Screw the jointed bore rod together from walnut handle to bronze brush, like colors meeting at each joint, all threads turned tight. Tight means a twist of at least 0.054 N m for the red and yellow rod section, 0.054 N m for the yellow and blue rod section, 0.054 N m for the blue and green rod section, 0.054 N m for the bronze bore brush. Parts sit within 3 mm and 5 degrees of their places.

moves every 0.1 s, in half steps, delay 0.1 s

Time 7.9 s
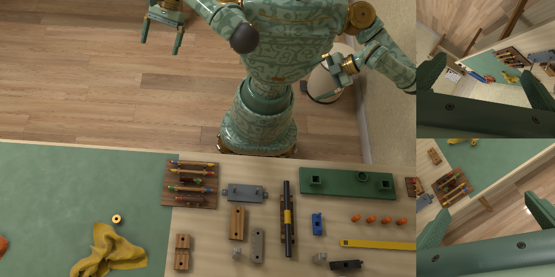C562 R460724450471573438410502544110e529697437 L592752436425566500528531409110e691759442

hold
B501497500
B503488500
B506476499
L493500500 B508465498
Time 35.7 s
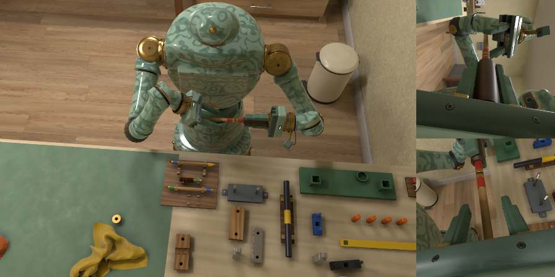C562 R511759402580560497496500400046e435791410 L533759403400501507500402521025e611817435

R496500502 L500498500508500501500
R484498503 L500498500548500498500
R468494504 L500498502592500495500
R458494505498500496500 L500498502612500494500
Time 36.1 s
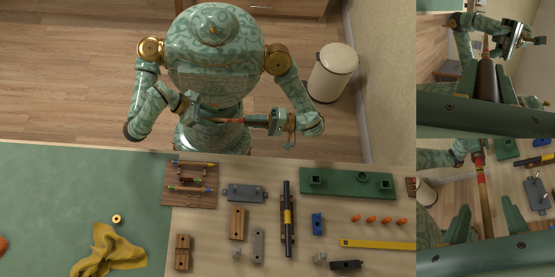C562 R508759402580560497495500400046e434791410 L533759402400501507499400495025e612817435

R452496506495498492500e473522514 L500498502614500493500e506498502
R454498507491494485500 L500498502614500493500
R460502507484492477500 L500498500616500493500
R467506509478492472500 L500498500616500493500
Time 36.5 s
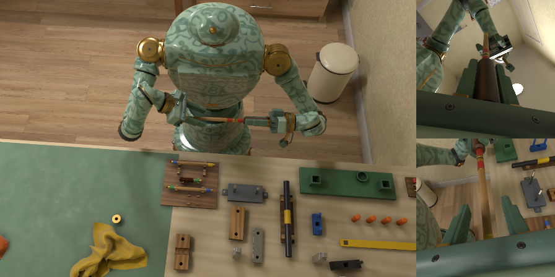C562 R498758403585553496498495400046e428795413 L533759403400501508494440420025e614815435

R473508508472488470500 L500498502614498493500
R480506505458484473500 L498500502614498493500e509496507
R486502505446482478500 L500500502616500493500
R492500505433480483500e502538532 L500498502616500493500
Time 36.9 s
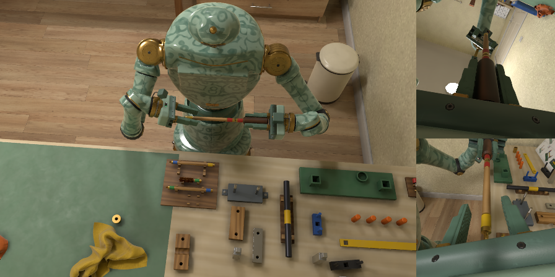C562 R493760404595532494504468405046e426810423 L533759403400500507493523403025e617813436

R498498502423480488500e502530526 L500498500616500493500
R502498500417482490500 L500498500616500493500
R502498502417484490500e496522524 L500498502614498493500
R500498502417486490500 L500498502614498493500
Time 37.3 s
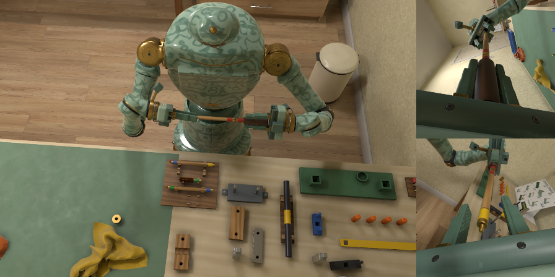C562 R492760405598518493511420441046e425817429 L533759402400500507497590456025e620810437

R500496502415490490500e502522522 L500500502616500493500
R500496502415492490500 L500500502616500493500
R502496502421494492500 L500498500614500493500
R500498502431496493500e503516520 L500498502614500493500e521476506
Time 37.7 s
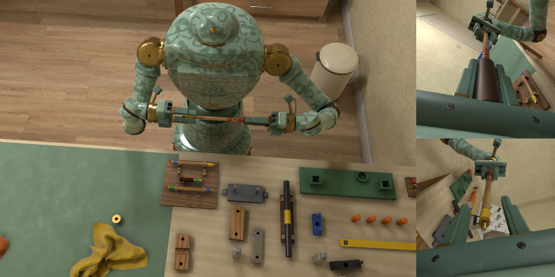C562 R492759405600506493506400501046e425822434 L533759403400500506503591541025e626806440

R500498500445498494500 L500498502616500493500
R500498500470500496500 L500498502616500493500
L500498502616500493500
L500500502614500493500
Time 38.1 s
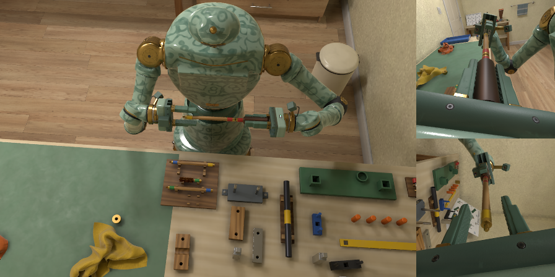C562 R492759405600500493502406533046e425824437 L533759403400500506506525597025e631799441

L500500500606500494500
L500498500566500497500
hold
L500500502504500500500
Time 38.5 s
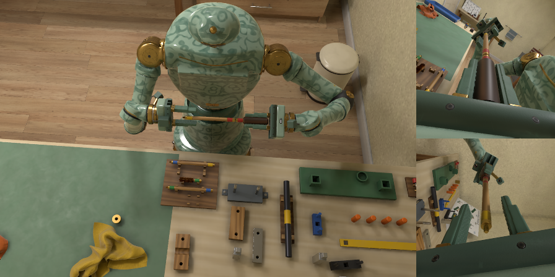C562 R492759405600500493502406533046e425824437 L533759402400500507506464593025e635791443

hold
L500498502
Le496508498
R500498498500498500500
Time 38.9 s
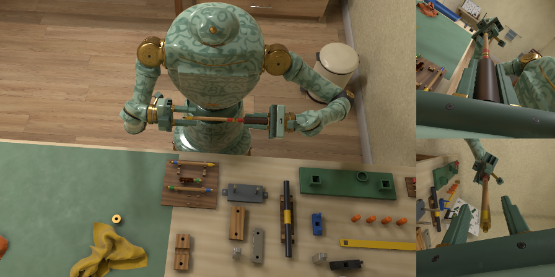C562 R492759405600500493502406533046e425824437 L533759403400501507506464593025e635791443

R500498494500496500500
R500498494500496502500
R500498496500496502460
R500500498500496500460
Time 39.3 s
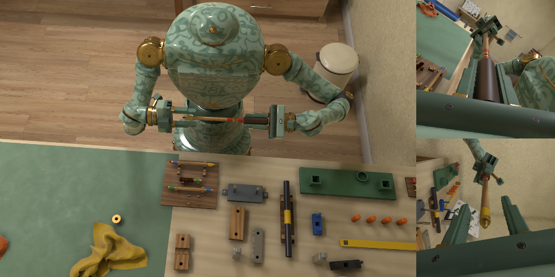C562 R492759403600501495502406533046e425823436 L533759403400501507506464593025e635792443

R500500500500498500463
hold
R500498502508500499500 L500498502492500503500
R500500504548502498500 L500498502450500504500
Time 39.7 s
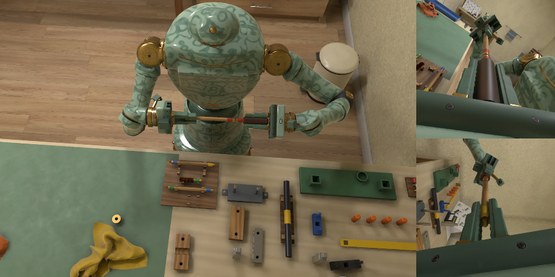C562 R492759403600501497502405532012e425823436 L533759403400501506506464593025e635792443

R500500506592504495500e524510500 L500498500406500507500
R500500506612504494500 L500498500388500508500
R500500504614502493500e532510502 L500498500386500509500
R500502506614502493500 L500498500384498509500
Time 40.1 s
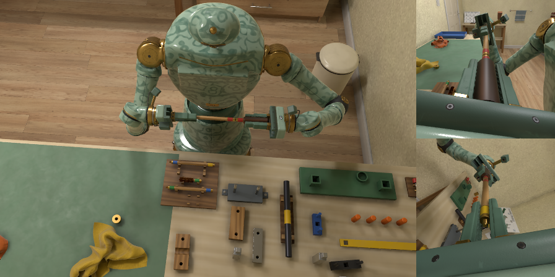C562 R492759404600500495499406465012e429824436 L533759403400500507507532595025e632798441

R500502506616502493500e534510501 L500498502384498509500
R500500504616502493500 L500498500386498509500
R500500502616502493500e536502495 L500498500386498509500
R500500502616500493500 L498498500384498507500
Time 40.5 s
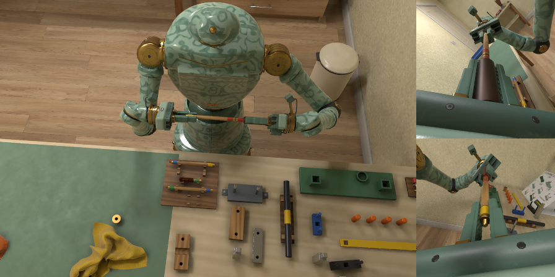C562 R493759405600500493494467406012e436826436 L533759403400500507502593536025e626805440

R500498502614500491500e538500493 L500498502384498507500
R500498502614500493500 L500500502384500507500
R500498500616500491500e540496493 L500500500384500507500
R500498500616500491500 L500500502384500505500
